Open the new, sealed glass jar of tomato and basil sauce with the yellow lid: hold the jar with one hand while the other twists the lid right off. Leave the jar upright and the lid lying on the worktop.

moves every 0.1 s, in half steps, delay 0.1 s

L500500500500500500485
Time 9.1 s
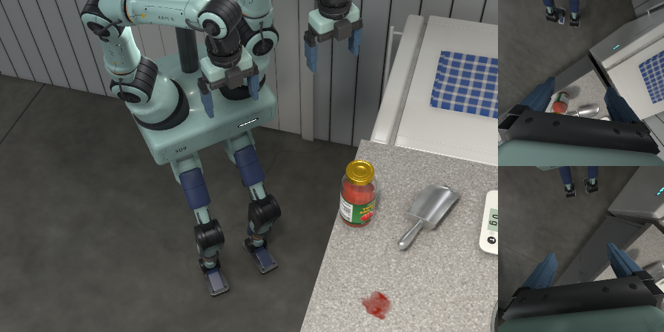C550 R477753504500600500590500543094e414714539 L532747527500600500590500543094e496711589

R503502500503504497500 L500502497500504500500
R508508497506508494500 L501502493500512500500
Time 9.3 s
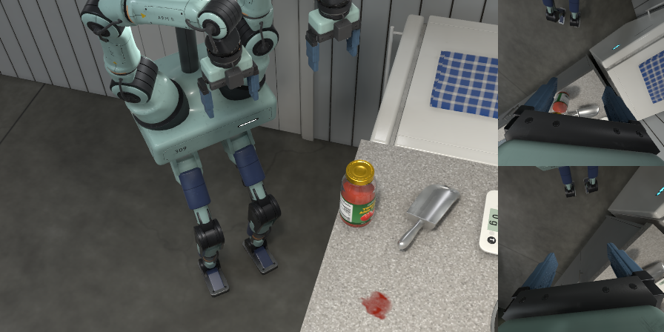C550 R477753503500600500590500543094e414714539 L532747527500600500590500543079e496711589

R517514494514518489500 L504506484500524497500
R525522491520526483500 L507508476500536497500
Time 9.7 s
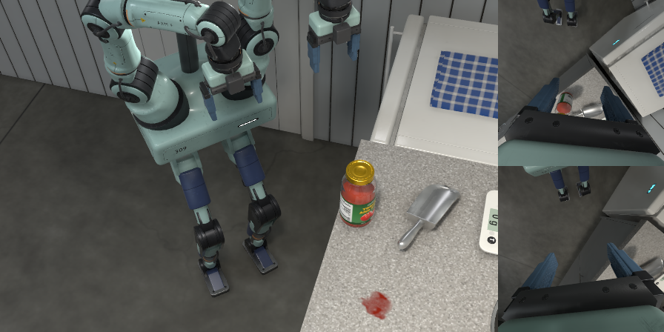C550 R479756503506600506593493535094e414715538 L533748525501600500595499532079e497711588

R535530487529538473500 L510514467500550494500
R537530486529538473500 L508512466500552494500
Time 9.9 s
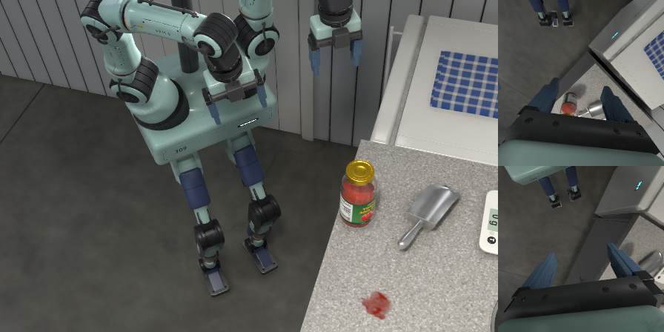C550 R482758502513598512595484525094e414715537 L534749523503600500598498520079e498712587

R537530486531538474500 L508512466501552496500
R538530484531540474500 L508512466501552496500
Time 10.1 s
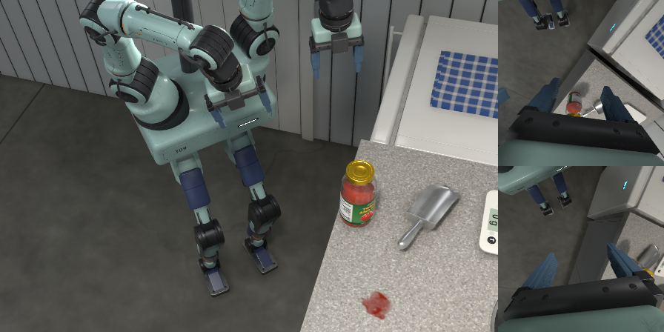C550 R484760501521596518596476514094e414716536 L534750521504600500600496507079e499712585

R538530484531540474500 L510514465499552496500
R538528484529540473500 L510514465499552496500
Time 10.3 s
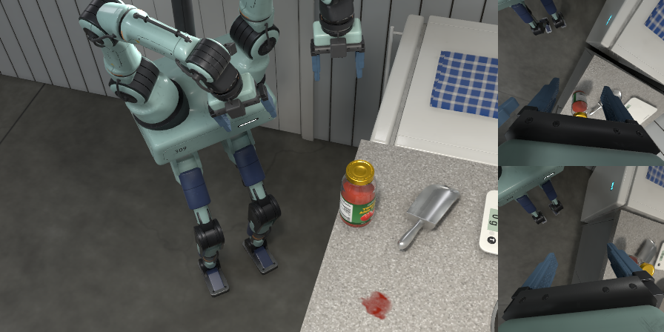C550 R487762500529593523595469503094e413716535 L535751518505600500600495494079e499713583

R538528484528538474500 L510514465499552496500
R537526483528538474500 L508514466500552494500
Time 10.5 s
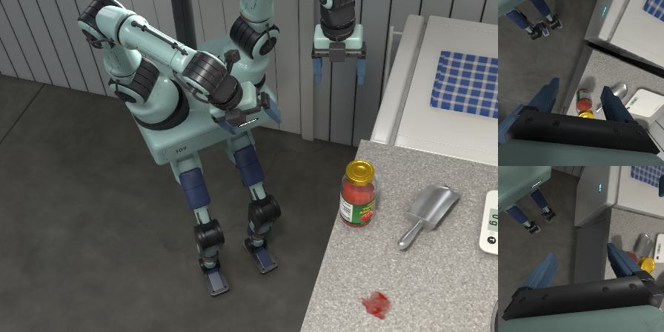C550 R490765499538589527593463490094e413717534 L536752515506600498598494481079e500714581

R537528480528538474500 L508512466500552494500
R537526480529540473500 L508512466500552494500
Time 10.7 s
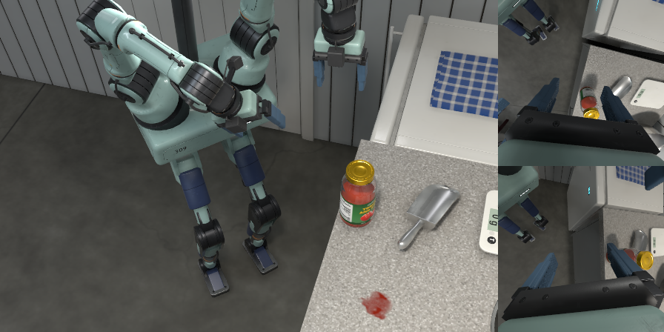C550 R493766498546584529589459479094e412717533 L536753513507600498594493468079e500714579

R537526480529540473500 L508512466500552494500
R537526480529540473500 L508512466500552494500
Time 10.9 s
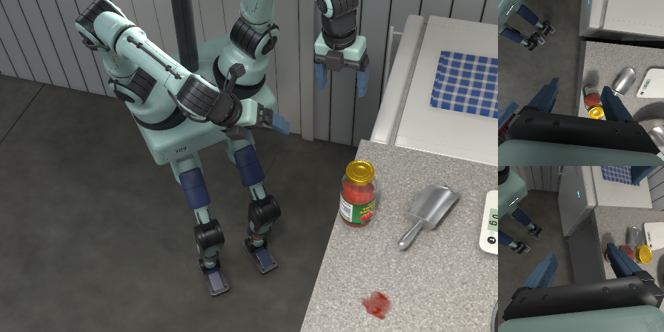C550 R496769496554578530583455467094e411717532 L537753510508600497589492455079e500715578

R537526480529540473500 L510514465500550494500
R535526478531540474500 L510514465500550494500
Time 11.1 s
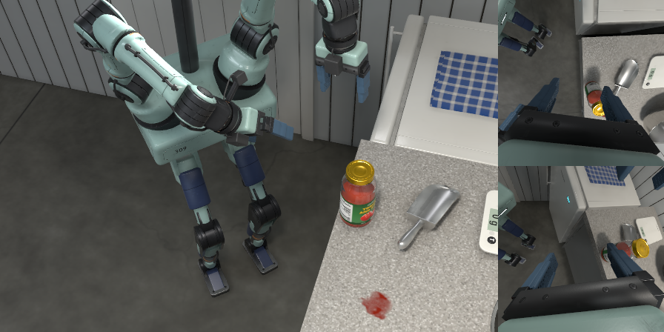C550 R498770495563572530576452455094e411718531 L537754508509600496582491444079e501716576

R535526478531538474500 L510514465500550497500
R535526478531538474500 L508512466500552497500
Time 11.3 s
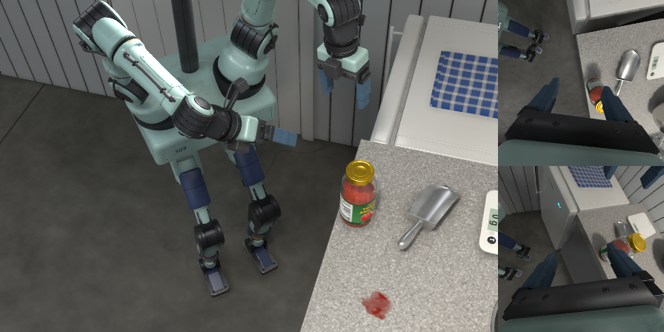C550 R501772493570565529568452444094e410718531 L538755505509599495574490434079e501717574

R535528476528538474500 L507512465500552497500e501514473
R535528476528540474500 L507512465500552494500
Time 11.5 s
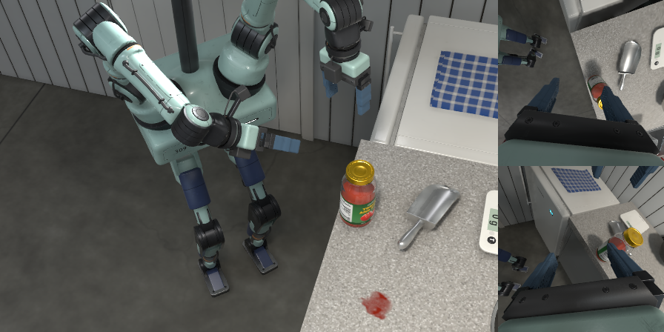C550 R504774492577558527559452435094e410719530 L539756503509599494565489425079e502718572

R534526474528540474500 L507514465500552494500
R532526476531540474500 L510514465500552494500
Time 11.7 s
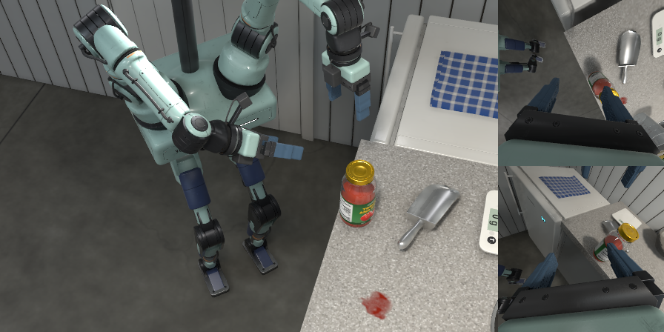C550 R506776490583551522549454426094e410719529 L539757500509599493554489417079e502719570

R531526474531540474500 L507514465500552494500
R531526474531540474500 L508512466499552496500
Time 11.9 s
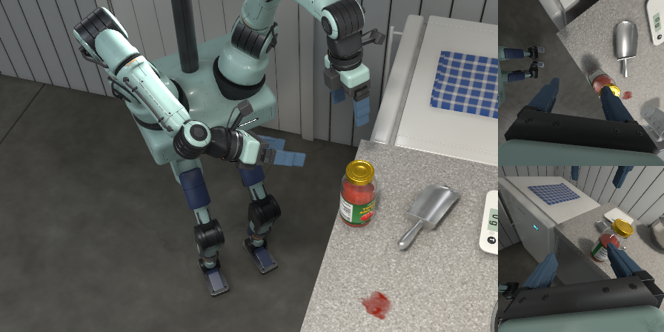C550 R509778488588544518538457418094e411720527 L540758498510599492542488410079e502720568

R532528473528540474500 L507512465499552496500
R532526473528540474500 L507512465499552496500
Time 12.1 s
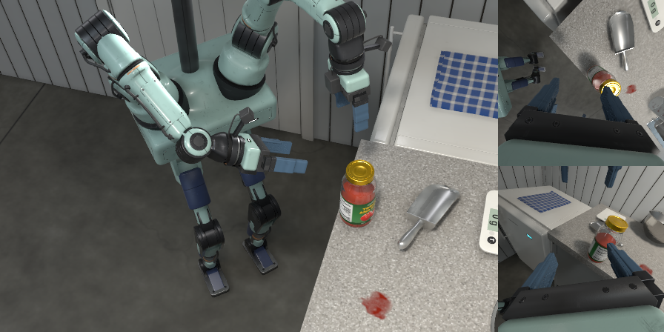C550 R511780486592537512526462411094e411721526 L540759495510599490530488405079e503721566

R532528473528538474500 L508514463500552494500
R529528473531538474500 L510514465500550494500
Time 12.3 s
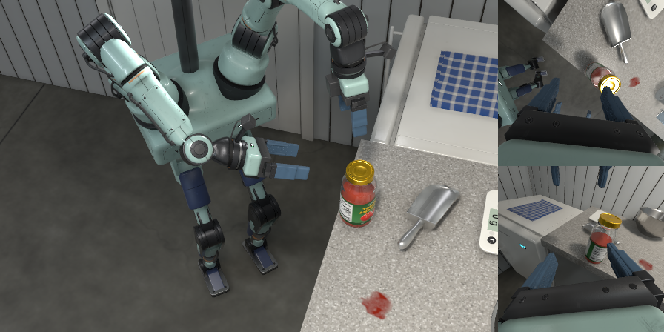C550 R514782484595530505515467407094e412722524 L541760492509599489517487402079e504722565

R528528471531540474500 L508514466500550494500
R528528471531540474500 L507514465500552494500
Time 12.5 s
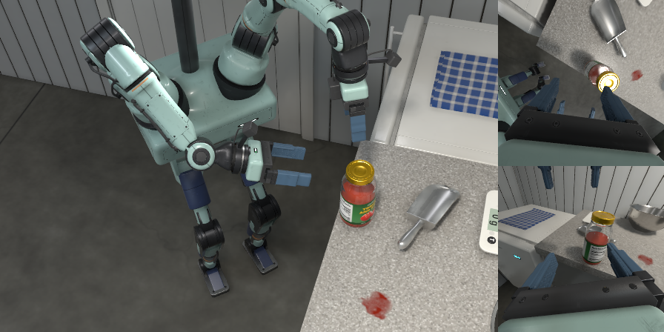C550 R516784483597524498504474404094e414723523 L541761490509599488503487401079e505723563

R528528471529540473500 L507512465499552496500
R527528470528540474500 L507512465500552494500
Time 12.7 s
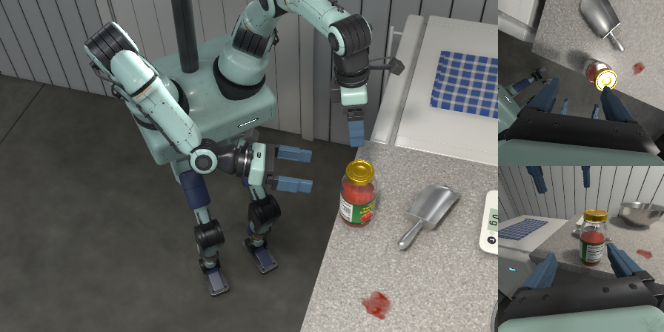C550 R518786481598518489493481402094e416725521 L542762487509599486490487401079e506725561

R524526473527536476500 L508512469500546497500
R520522477522532480500 L505510474500540497500
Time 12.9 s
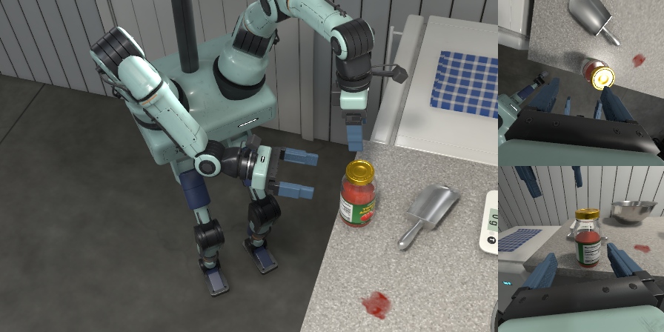C550 R520788478597512481482489402094e419726519 L542763485508599485477487403079e507727559

R514518483517524486500 L504508482500528497500
hold
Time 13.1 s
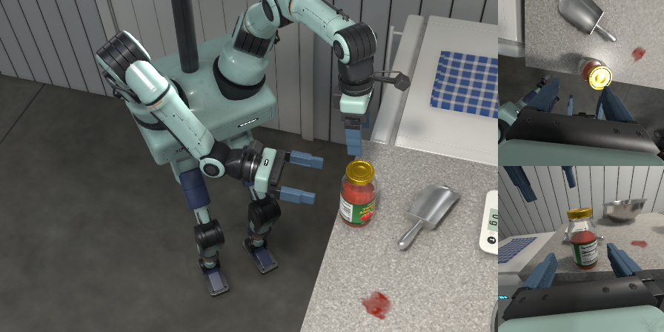C550 R522790477596509474474497404094e422728517 L543764483507599485467488406079e508729557

hold
R500502497
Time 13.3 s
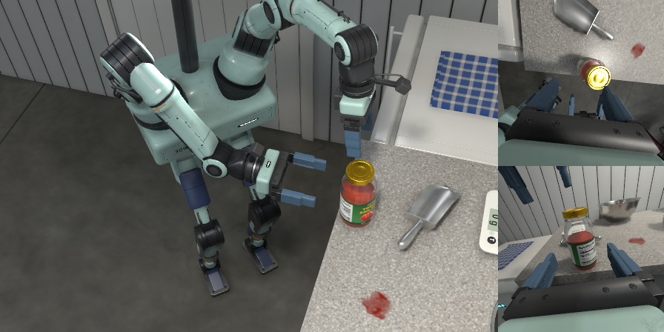C550 R523791476595507470470500405094e424729517 L543764482507598484463488408079e509730556

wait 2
R514504494
R532508490
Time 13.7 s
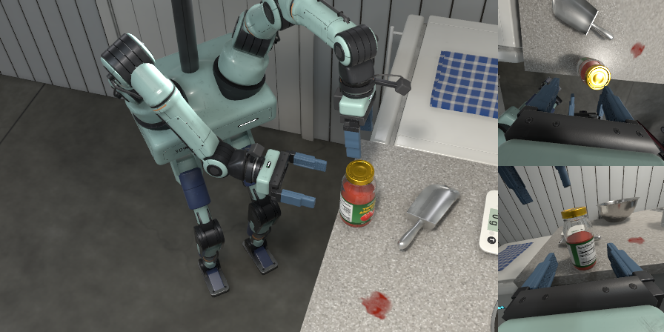C550 R523791476595507469469500405094e424729517 L543764482507598484462488408079e509730556

R558516484e549526490
R579522477 L500498500
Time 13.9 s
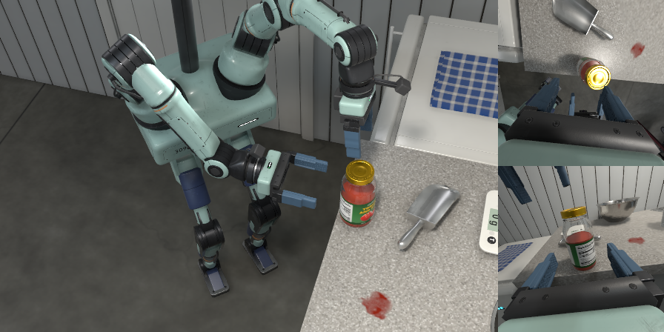C550 R524791475595507469469500405094e425730516 L543764482507598484462488408079e509730556

R592526472 L500498500500502500500
R594526469 L500498500
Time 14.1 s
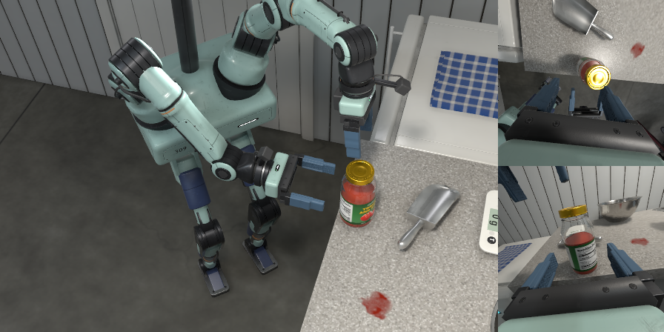C550 R529792474595507470469500405094e429732515 L543764482507598484462488408079e509730556

R590520471
R582516474500500500500
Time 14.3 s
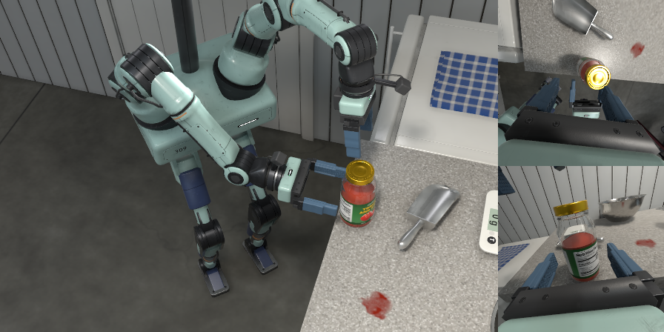C550 R536794472595507470470500405094e435736514 L543764482507598484462488408079e509730555

R566508478 L501498501
R551504485
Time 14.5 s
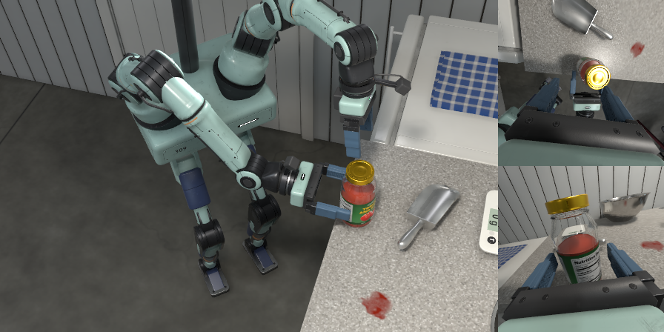C550 R542796469595507470469500405094e439739513 L543764482507598484462488408079e509730555

R531502491
R516500496
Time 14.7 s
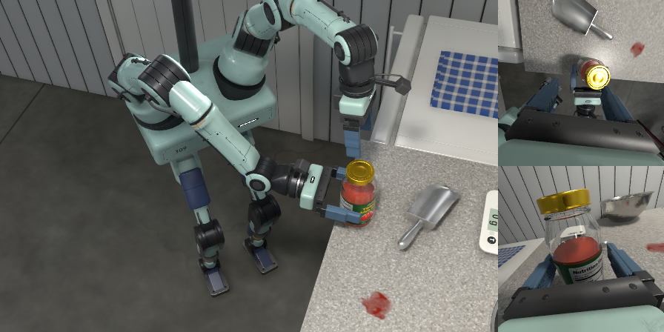C550 R547796468595507470470500405094e442742512 L543764482507598484462488408079e509730555

hold
R501500499500500500460
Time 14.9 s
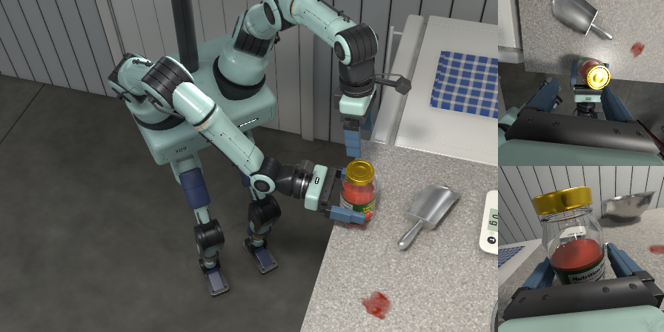C550 R549796468595507470470500405094e443743512 L543764482507598484462488408079e509730555

R500500500500500500460
R499500499500500500460
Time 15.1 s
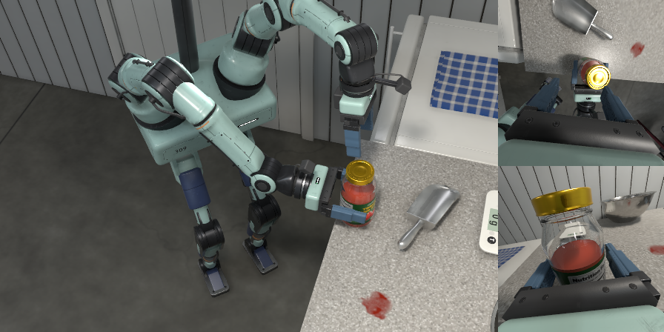C550 R549796468595507470470500405079e443743512 L543764482507598484462488408079e509730555

R499500499500500500490
R500500497500500500490
R500496497500500500490
R500490500
R503482506496500499500
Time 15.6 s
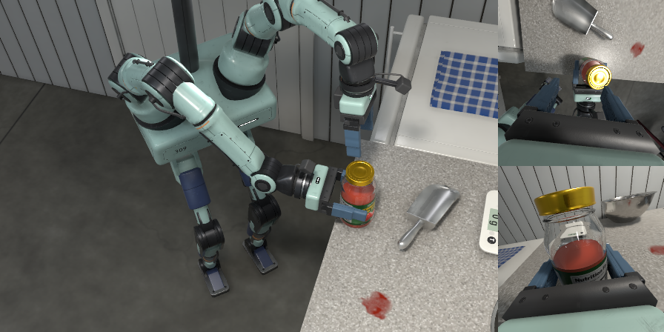C550 R549796468595507470470500405080e443743512 L543764482507598484462488408079e509730555

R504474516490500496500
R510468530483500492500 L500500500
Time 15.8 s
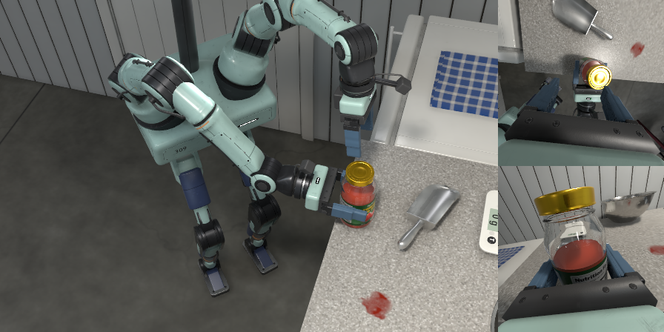C550 R549796467595507470470500405080e443743512 L543764482507598484462488408079e509730555

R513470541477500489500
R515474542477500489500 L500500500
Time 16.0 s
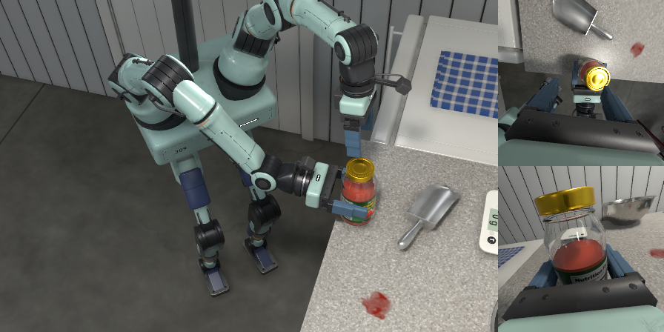C550 R549794469595505470470497405080e444742513 L543764482507598484462488408079e509730555

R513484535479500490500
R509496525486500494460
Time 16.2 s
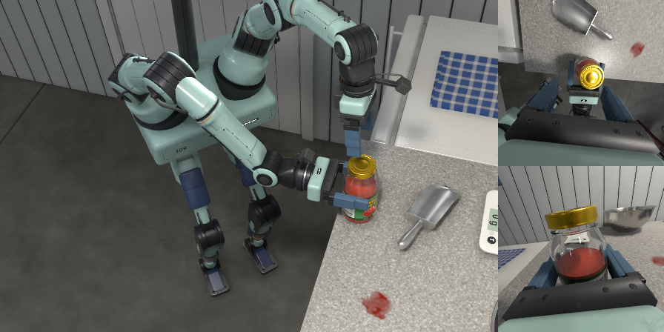C550 R551791472595500469469492405082e445741514 L543764482507598484462488408079e509730555

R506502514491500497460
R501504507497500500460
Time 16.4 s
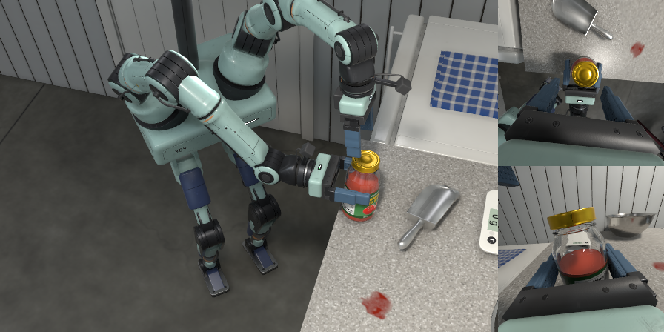C550 R551790474595496469469488406085e446741515 L543764482507598484462488408079e509730555

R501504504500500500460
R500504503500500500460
